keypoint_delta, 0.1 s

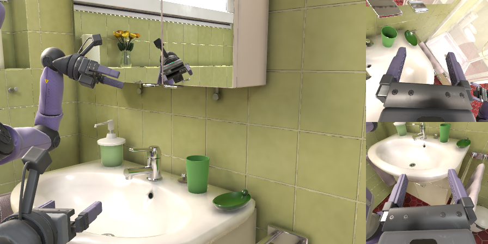R -171 219 502, 18 7 98, 98 -5 -18, 68. L -174 41 918, 95 29 -10, 3 -40 -92, 68. Camera 380, 0 17 99, 100 0 0

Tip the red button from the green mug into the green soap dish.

R500503500499499500499499500 L500503499500499500500499500
